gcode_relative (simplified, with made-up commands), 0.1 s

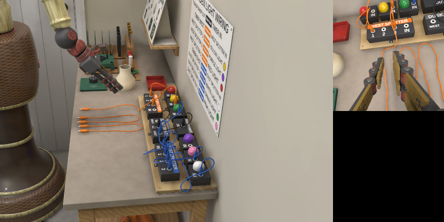R 479 -508 134, 64 -3 -77, -22 -97 -14, 19. Base. Camera 179 -1851 831, 31 80 -51, 94 -34 5

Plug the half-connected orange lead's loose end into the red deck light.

G91 G1 X-15.5 Y7.6 Z-6.1 A1.4 B5.3 C0.4 S18.7
